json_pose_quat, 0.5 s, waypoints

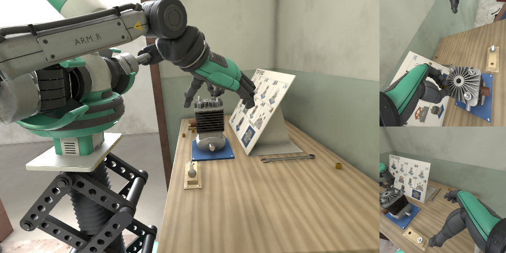R 419 -205 251, -8 57 -82, 99 15 1, 96, tips 15 -17 120, 21 111 121, 4 111 122, -13 112 119, -28 109 99. L 449 127 213, 0 2 -100, -68 73 1, 4, tips 18 -38 123, 23 -55 123, 6 -57 124, -9 -40 58, -21 -40 53. Base. Camera 374 -680 347, -4 95 -30, 100 1 -9
{"right": {"position": [0.419, -0.205, 0.251], "rotation": [0.226, -0.623, -0.722, -0.199], "gripper": 0.096, "thumb": [0.015, -0.017, 0.120], "index": [0.021, 0.111, 0.121], "middle": [0.004, 0.111, 0.122], "ring": [-0.013, 0.112, 0.119], "little": [-0.028, 0.109, 0.099]}, "left": {"position": [0.449, 0.127, 0.213], "rotation": [0.001, -0.365, 0.931, 0.008], "gripper": 0.004, "thumb": [0.018, -0.038, 0.123], "index": [0.023, -0.055, 0.123], "middle": [0.006, -0.057, 0.124], "ring": [-0.009, -0.040, 0.058], "little": [-0.021, -0.040, 0.053]}, "base": [0.000, 0.000, 0.000]}

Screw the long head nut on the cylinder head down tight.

{"right": {"position": [0.420, -0.206, 0.251], "rotation": [0.226, -0.623, -0.722, -0.198], "middle": [0.004, 0.111, 0.123], "little": [-0.028, 0.110, 0.099]}, "left": {"position": [0.452, 0.128, 0.214], "rotation": [0.001, 0.164, 0.986, 0.002], "gripper": 0.000, "thumb": [0.014, -0.054, 0.117], "index": [0.022, -0.049, 0.121], "middle": [0.005, -0.050, 0.120], "ring": [-0.010, -0.041, 0.057], "little": [-0.021, -0.041, 0.052]}}
